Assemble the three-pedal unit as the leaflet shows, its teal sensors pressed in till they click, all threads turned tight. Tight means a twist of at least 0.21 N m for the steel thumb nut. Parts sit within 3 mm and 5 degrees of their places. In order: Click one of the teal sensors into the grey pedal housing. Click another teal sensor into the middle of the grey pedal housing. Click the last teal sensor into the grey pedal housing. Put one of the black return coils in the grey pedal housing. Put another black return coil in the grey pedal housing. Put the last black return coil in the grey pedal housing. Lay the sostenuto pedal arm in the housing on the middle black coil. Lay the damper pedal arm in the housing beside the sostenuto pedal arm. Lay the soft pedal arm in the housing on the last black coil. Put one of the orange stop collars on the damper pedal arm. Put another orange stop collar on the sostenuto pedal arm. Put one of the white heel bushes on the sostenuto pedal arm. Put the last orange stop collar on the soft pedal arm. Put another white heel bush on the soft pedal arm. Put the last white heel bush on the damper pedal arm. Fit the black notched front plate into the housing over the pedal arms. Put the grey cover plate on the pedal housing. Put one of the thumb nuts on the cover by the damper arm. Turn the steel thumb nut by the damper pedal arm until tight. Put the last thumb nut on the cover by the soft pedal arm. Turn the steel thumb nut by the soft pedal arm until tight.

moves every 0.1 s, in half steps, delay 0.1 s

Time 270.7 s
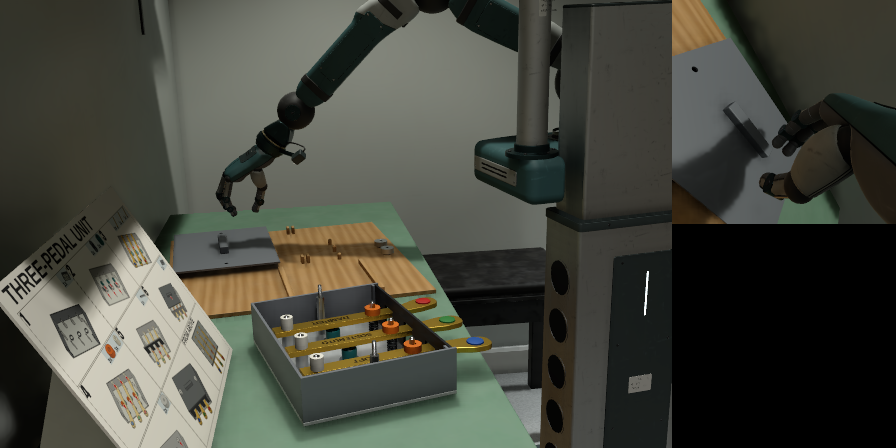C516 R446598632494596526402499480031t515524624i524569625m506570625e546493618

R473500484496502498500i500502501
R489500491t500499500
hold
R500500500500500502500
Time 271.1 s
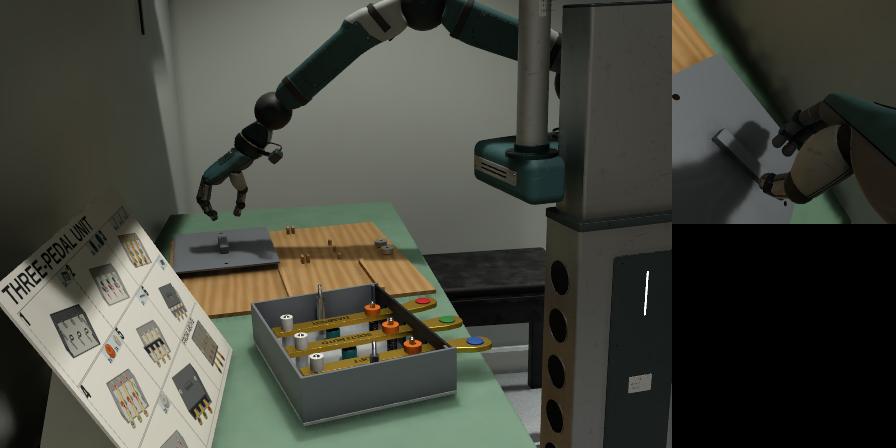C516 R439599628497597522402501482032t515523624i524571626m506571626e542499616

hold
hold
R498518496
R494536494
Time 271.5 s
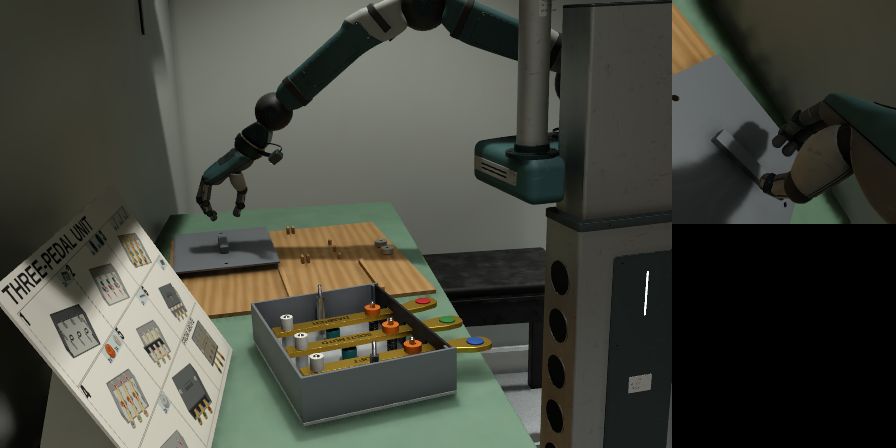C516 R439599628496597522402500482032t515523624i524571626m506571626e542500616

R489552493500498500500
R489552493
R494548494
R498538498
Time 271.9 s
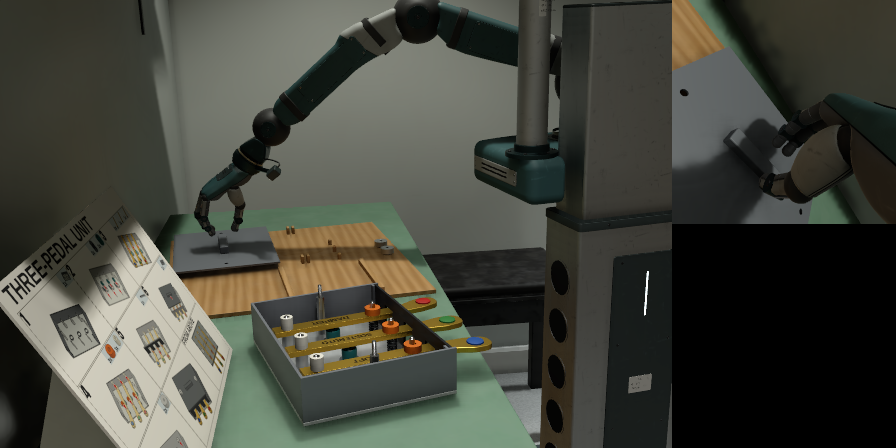C516 R437609626496597522402500481032t515523624i524571626m506571626e539508616

R500522500
R500508500
hold
Rt500505500i500494500m500494500
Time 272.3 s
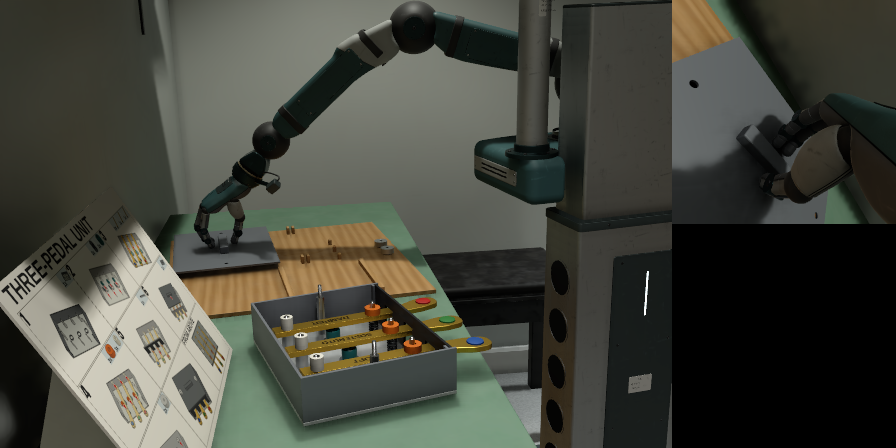C516 R437613626496597522402500481032t515523624i524571626m506571626e538510616

hold
Ri500494500m500494500
Rt500504500i500494499m500494499
Rt500504500i500494499m500494499
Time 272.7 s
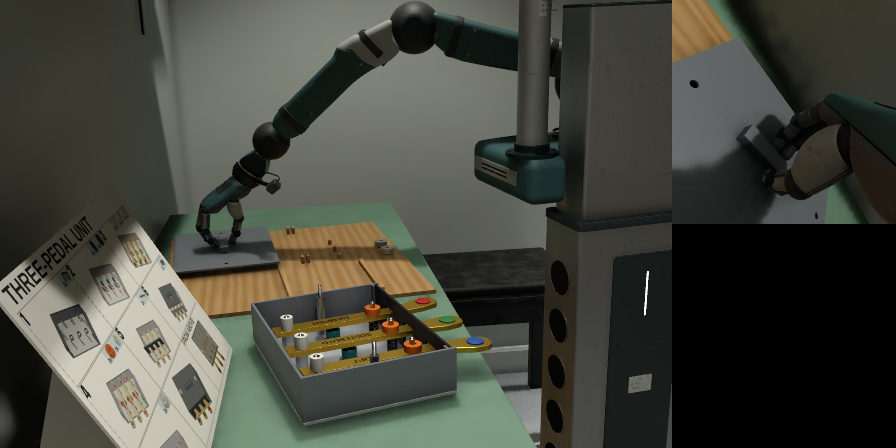C516 R437613626496597522402500481021t515528624i524564626m506564626e538510616

Ri500495500m500494500
Rt500501500i500501500m500501500
Rt501511497i499496499m500496498
Rt502523491i498490496m499490494
Rt504531486i498485494m499485492
Ri498485494
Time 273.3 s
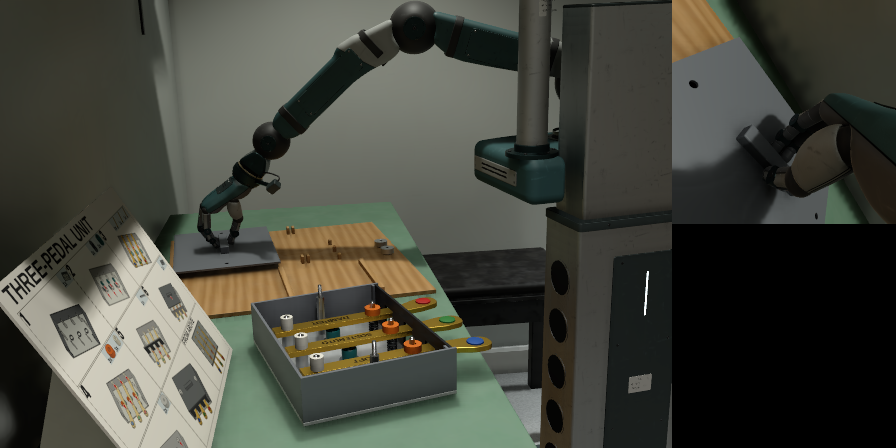C516 R437613626496597522402500481013t515533624i523560625m506560625e538510616

Rt503529487i497484494m499484493
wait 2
Ri498484494
R502496502
R502484502
R504470502
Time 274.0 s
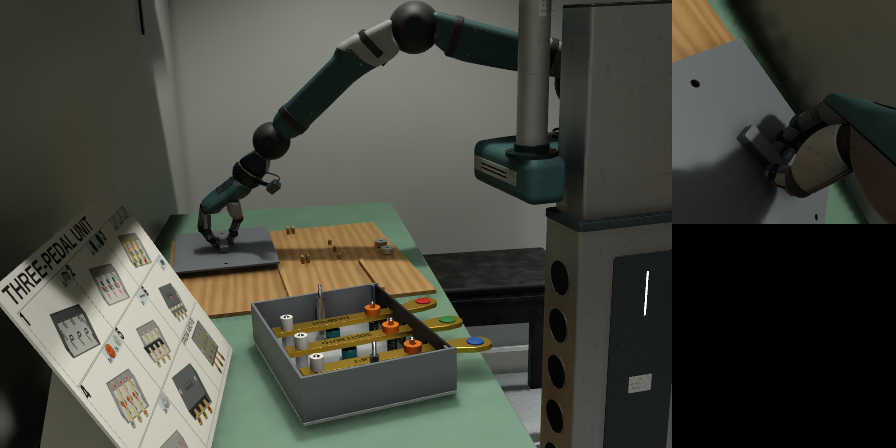C516 R437613626496597522402500481012t515533624i523560625m506560625e538510616

R512458499
R524450496
R542438495
R558426494
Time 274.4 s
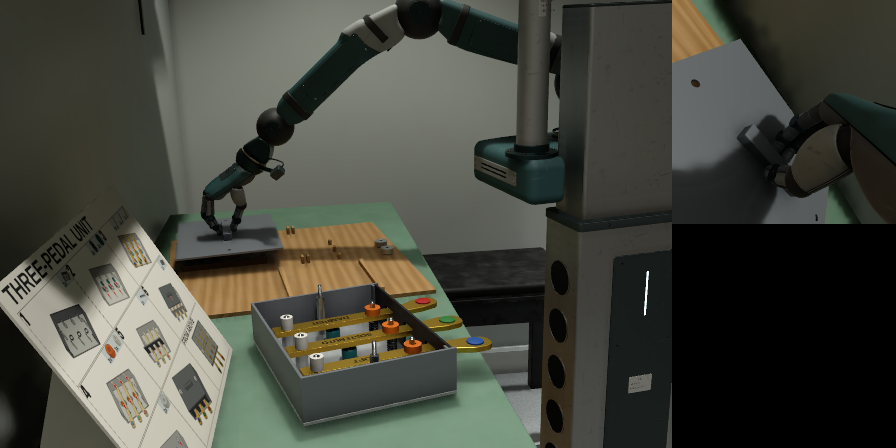C516 R440605626496597522402500481012t515533624i523560625m506560625e541503616

R568422494
R568426494
R554440494
R540454497
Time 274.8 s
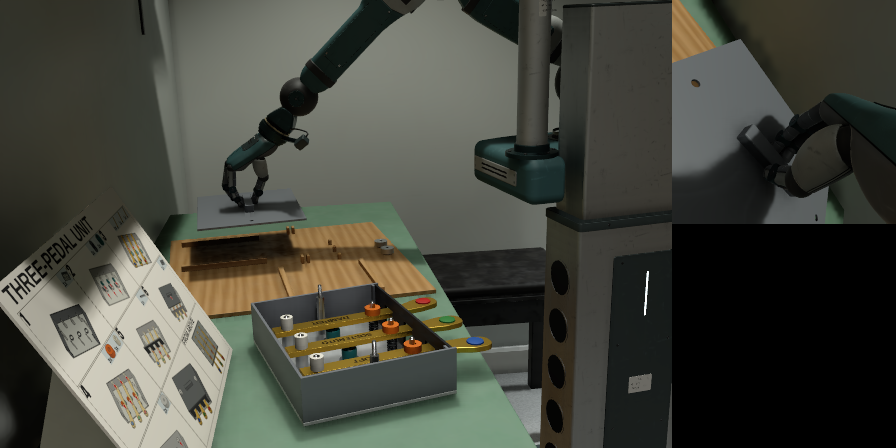C516 R453590624495597522402499481012t515533624i523560625m506560625e551486615

R522474499
hold
hold
hold
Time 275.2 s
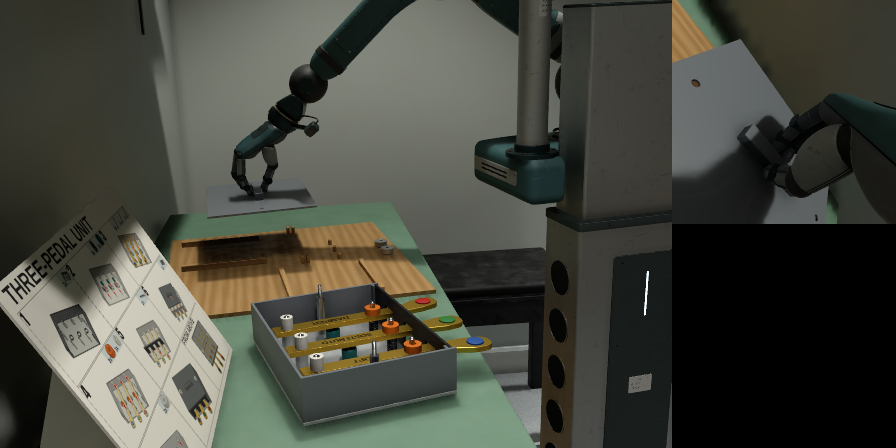C516 R456586624496597522402500481012t515533624i523560625m506560625e556480614

B498500500
B492500501
B483500502
B473500501
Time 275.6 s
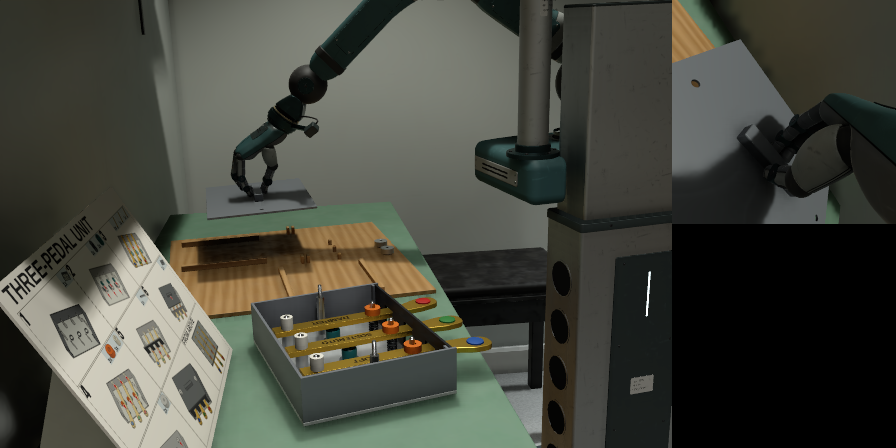C516 R457586622496597522402500481012t515533624i523560625m506560625e556480613

B463500500
B455500501
B448500502
B441500504
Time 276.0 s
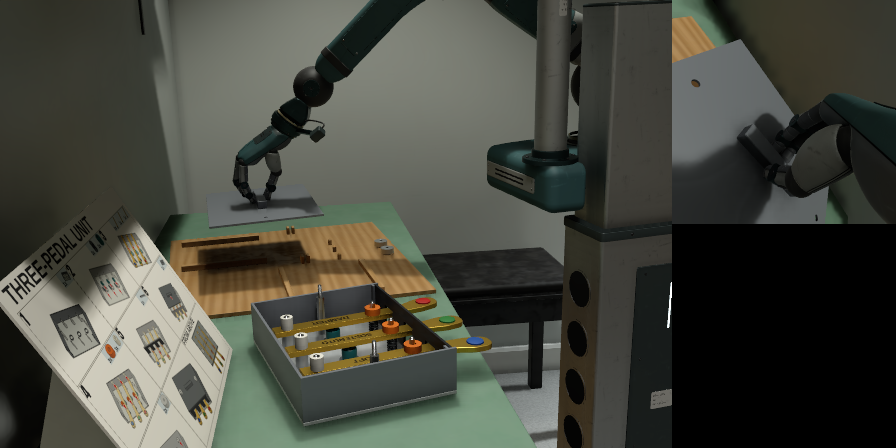C516 R461586602496597522402500480012t515533624i523560625m506560625e561480593

B435500505
B431500506
B428500507
B426500507
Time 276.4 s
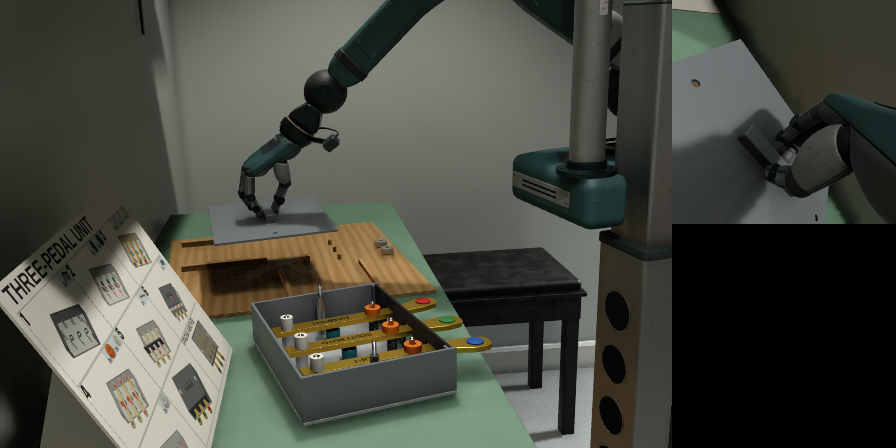C516 R467586572495597522402500478012t515533624i523560625m506560625e567480566

B425500508
B426500507
B429500508
B432500507
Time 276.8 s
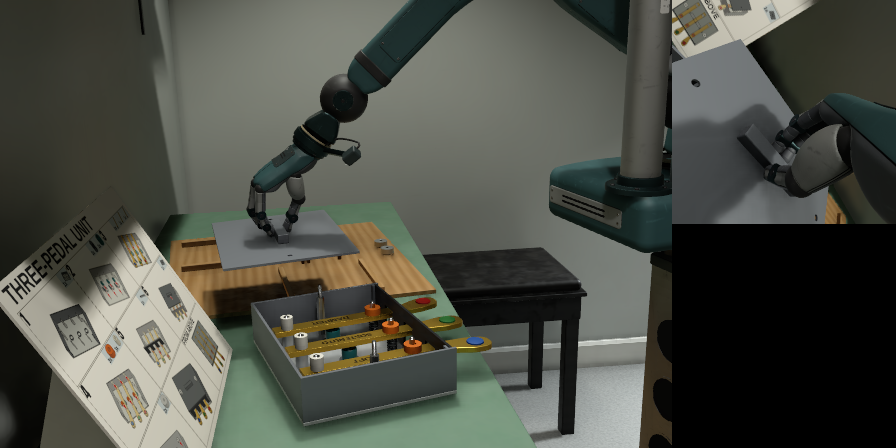C516 R474586544495597522403500477012t515533624i523560625m506560625e573480543

B436500507
B442500506
B448500506
B457500505
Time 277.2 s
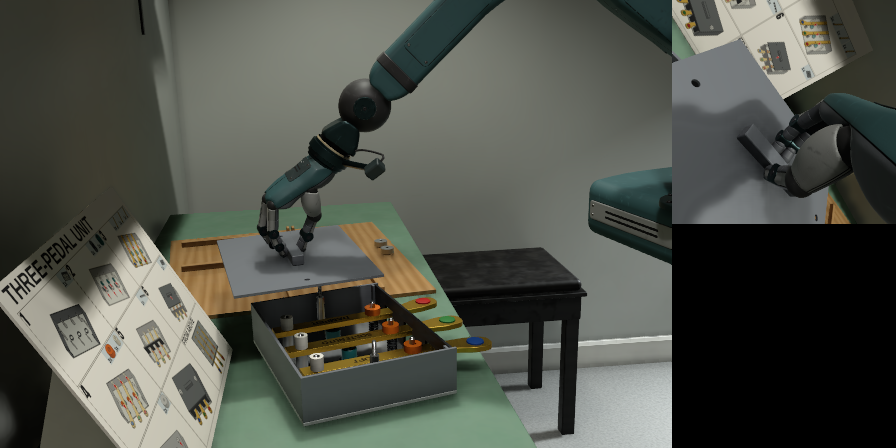C516 R482586514494597522403500475012t515533624i523560625m506560625e582480511

B465500504
Rt502528488i498484493m499484492 B474500503
B483500502
hold
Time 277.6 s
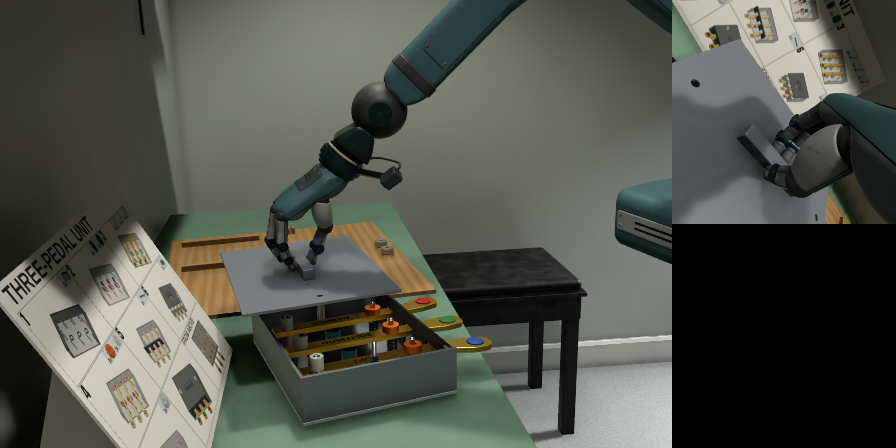C516 R485586501494597522403500474012t515533624i524559625m507560625e585480499

hold
hold
R519508487500496502500 B499500500
R538518473502494502500
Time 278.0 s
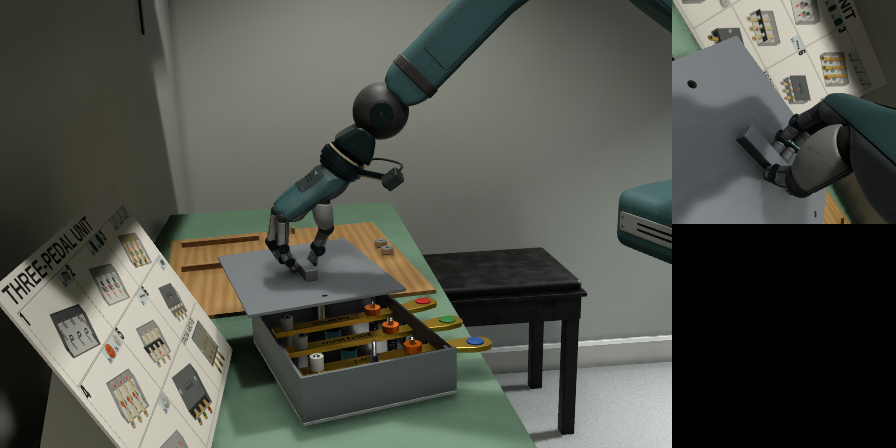C516 R485586501494597522403500474012t515533624i524559625m507560625e585480499

R552524467502492502500
R550524465500492504500
R548524467500492504500
R542520471500494502500
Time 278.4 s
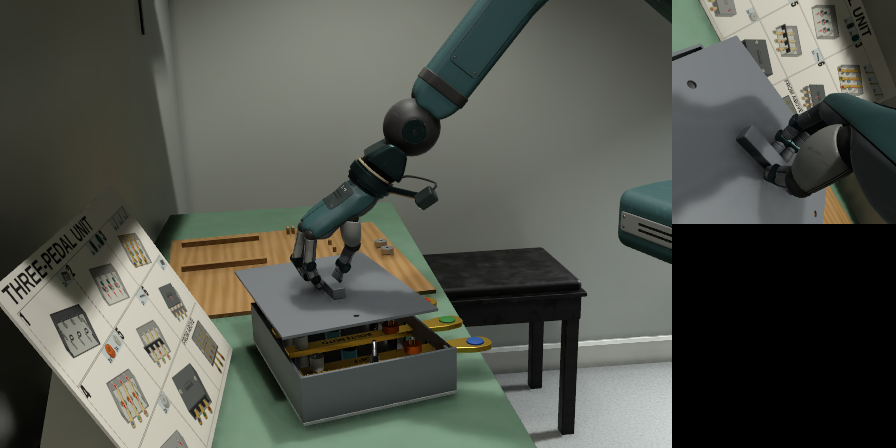C516 R495591495490597522405498469012t515533624i524559625m507560625e588477497

R527512482500496500500
hold
R502500498
hold
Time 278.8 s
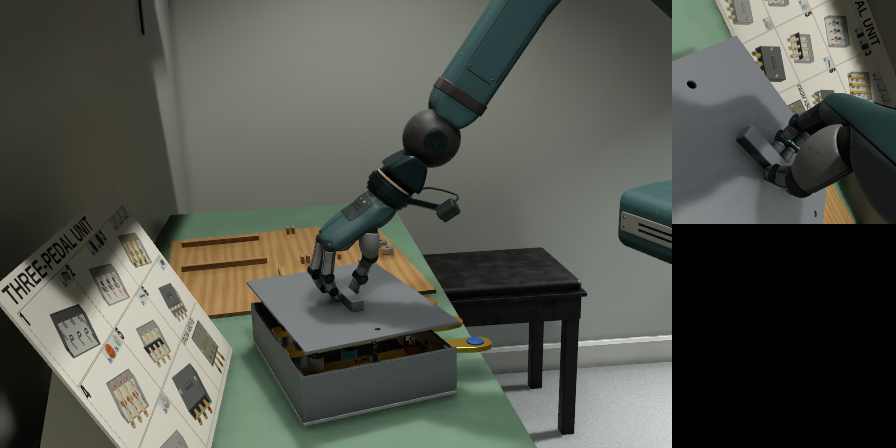C516 R499593492489597522406497466012t515533624i524559625m507560625e589476495

hold
R500500500498502500500
R498504500496506500500
R498508500496506500500t503529488i497485494
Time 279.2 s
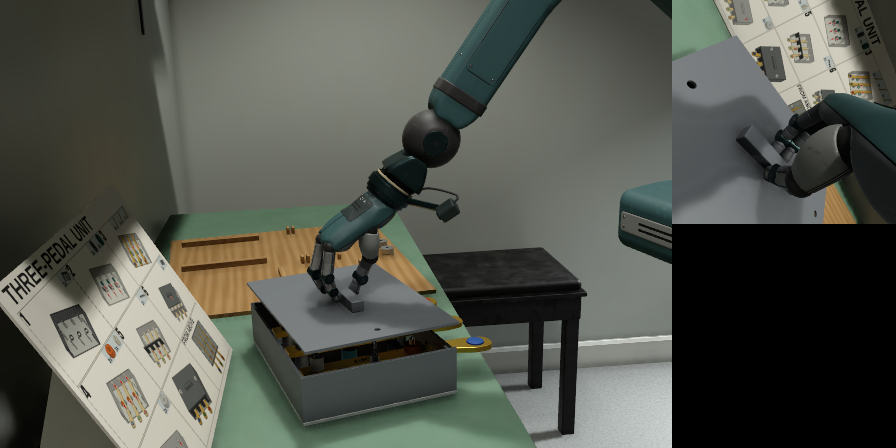C516 R499594491490597522406497467012t515533624i524559625m507560625e589476495

R500510500496504500500
R500512500
R500514500
R500514500
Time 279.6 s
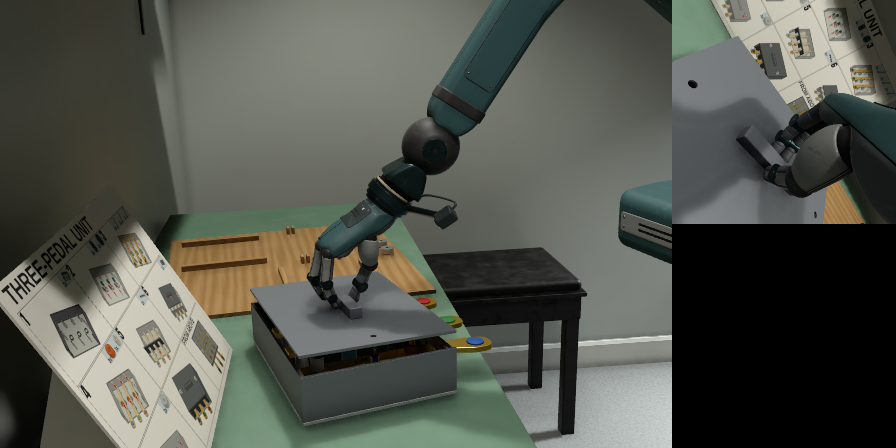C516 R499596491490598520405497470012t515533624i524559625m507560625e587477495

R502512500
R502506500
hold
hold
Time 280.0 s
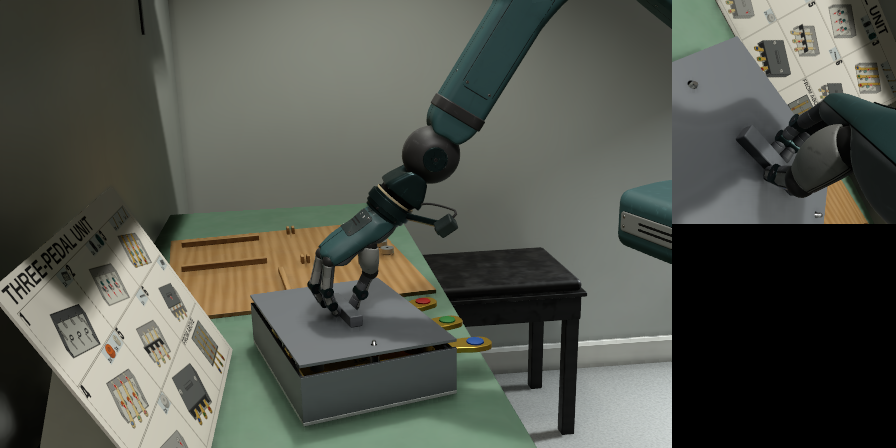C516 R499599491490598520405497470012t515533624i524559625m507560625e586479495

hold
R500506500502498500500
R500514500
R502512500502498502500
hold
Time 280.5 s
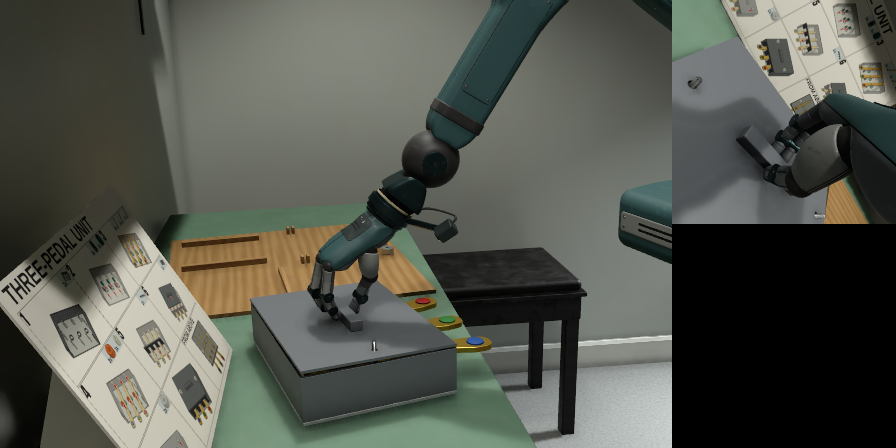C516 R499601491490597521405497469012t515533624i524559625m507560625e585480495

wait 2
R500500500t503523492i498489496m498488494
Rt501508498i499496499m499496498
Rt500499500i500501500m500501500
Rt500497500i500503500m501503500
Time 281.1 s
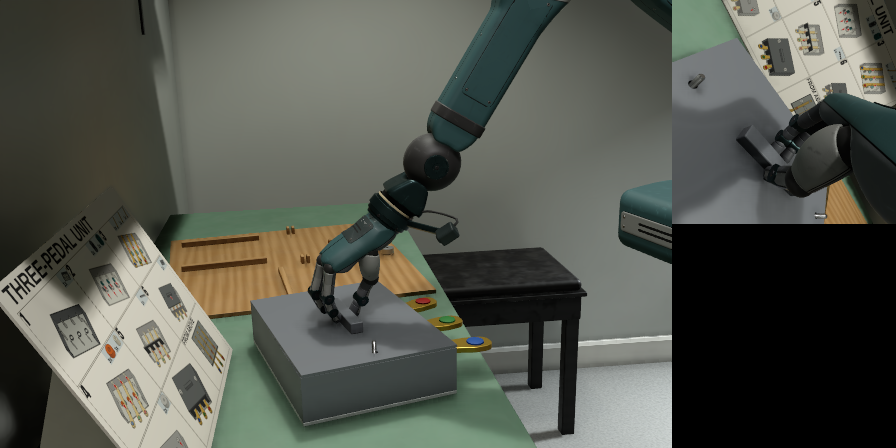C516 R499601491489597521405496468013t515532624i523560625m506561625e585480495

Rt500495500i500505500m501505500
Rt500495500i500507500m500507500
Ri500504500m500505500
Rm499502500
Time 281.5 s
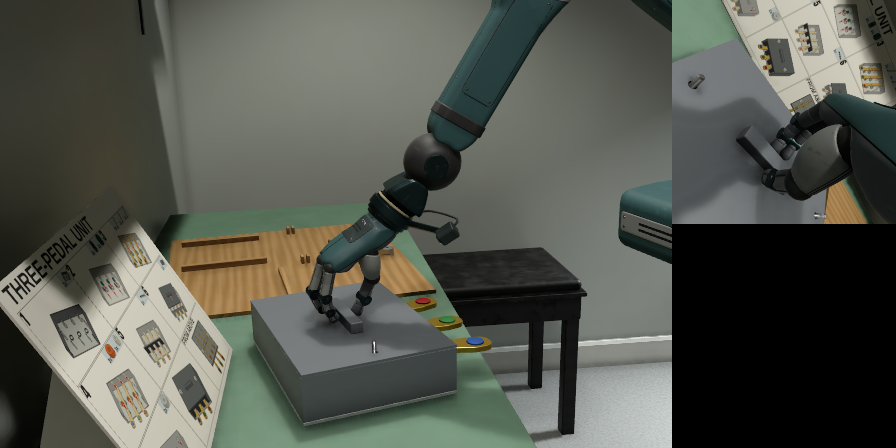C516 R499601491489597521405496468025t515527624i523566625m507567625e585480495

R500496500t501500500
R500476500t500501500
R500454500
R502446500
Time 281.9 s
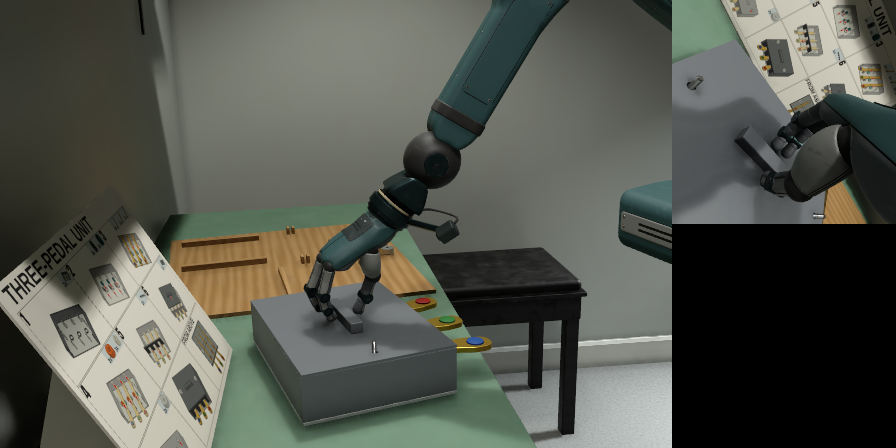C516 R499598491489597521405496468026t515526624i523567625m506568625e587478495

R502450500
R500468500
hold
hold
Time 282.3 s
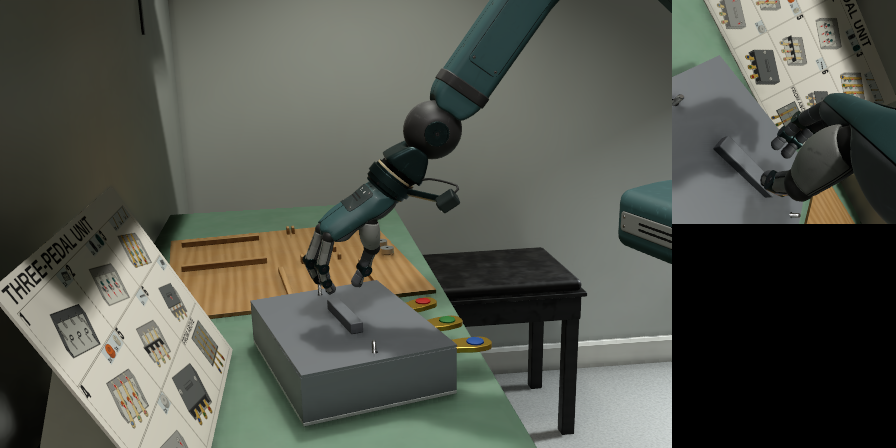C516 R499590491489597521405496468026t515527624i523567625m506568625e591474495

hold
hold
R506502526500506498500t500493500i500507500m500506500
R510506555498514498500
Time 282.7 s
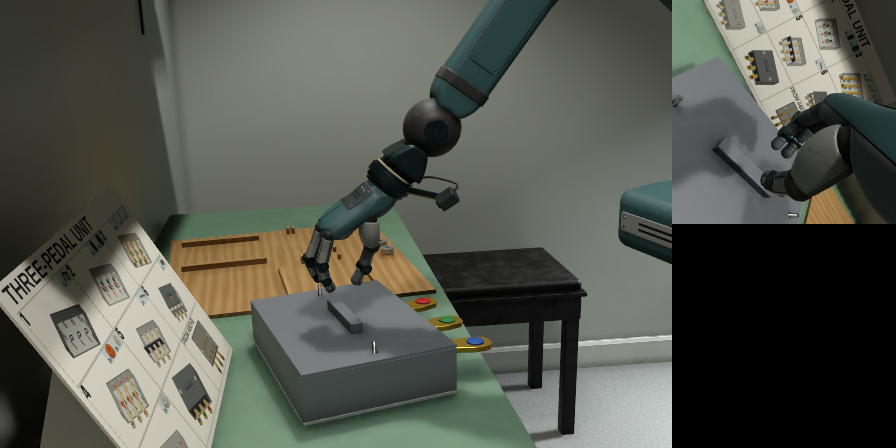C516 R499590491489597521405496469026t515527624i523567625m506568625e591474495

R516508585496520498500
R519510601496526498500m500502500
R519510611496528498500m500501500
R522510615496530498500
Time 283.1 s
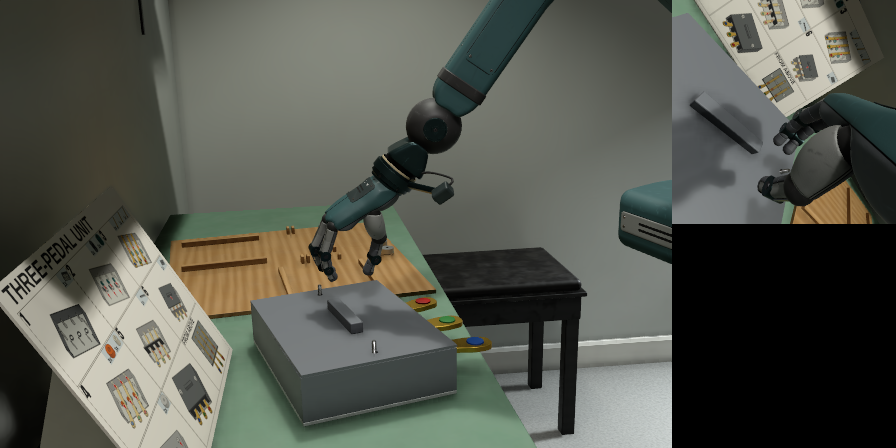C516 R503592511495598519401497486039t515520624i524574625m506574625e591474503

R522510617496530498500
R522510617496530498500
R522512619496530500500
R522510619496530500500
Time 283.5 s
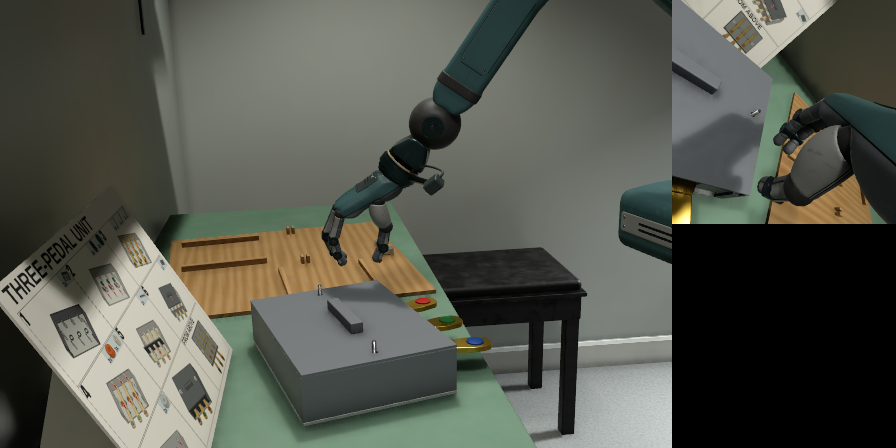C516 R506594531499599516400498505039t515520624i524574625m506574625e592475510

R522510619496528500500
R522510617496528500500
R524512619496528500500
R524510619496528500500
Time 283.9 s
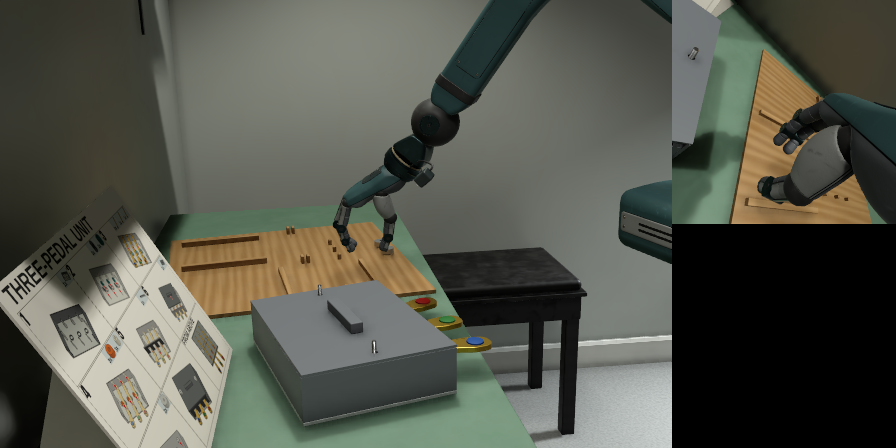C516 R511596557502599512404498527039t515520624i524574625m506574625e592478523

R524510619496528500500
R524510617496528502500
R524510617496528502500
R526510617496528502500
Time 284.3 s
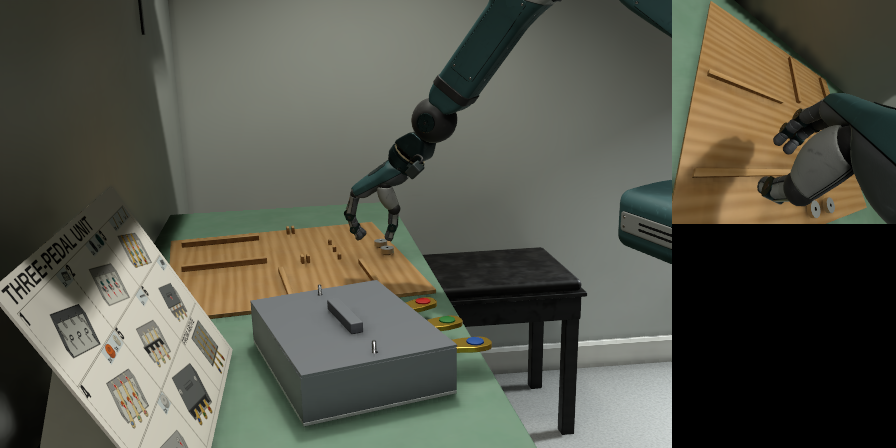C516 R515598578503600508410499544039t515520624i524574625m506574625e592482530

R526510617496526502500
R526512617496526502500
R524512617496524502500
R524510617496524502500
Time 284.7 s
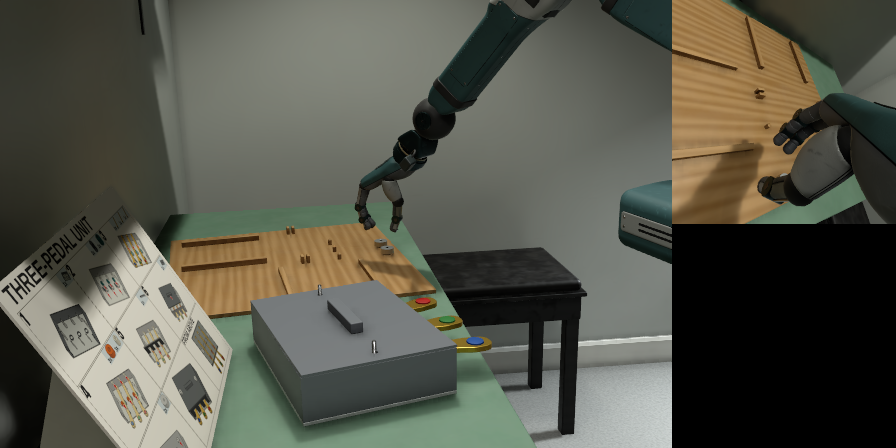C516 R519601601503600504420500560039t515520624i524574625m506574625e593488541

R525510613496524504500
R525510607498522504500
R520508587498518504500
R514506563498512502500
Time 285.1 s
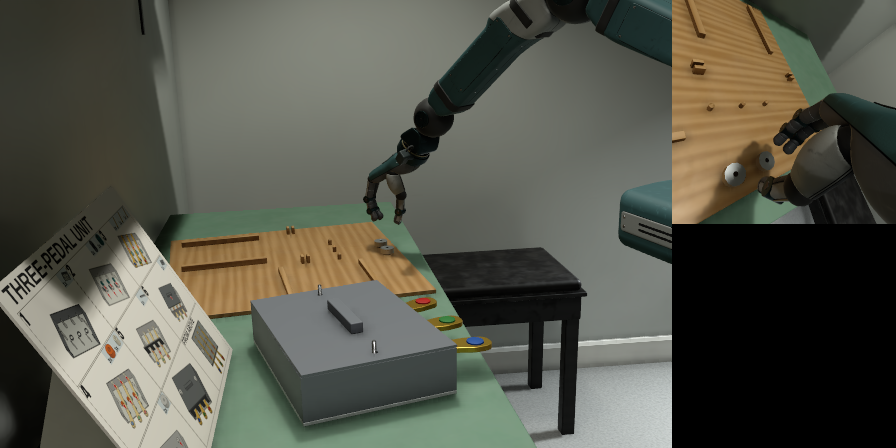C516 R523603624501600500431500573039t515520624i524574625m506574625e595500553

R508502536
R505500514
hold
hold
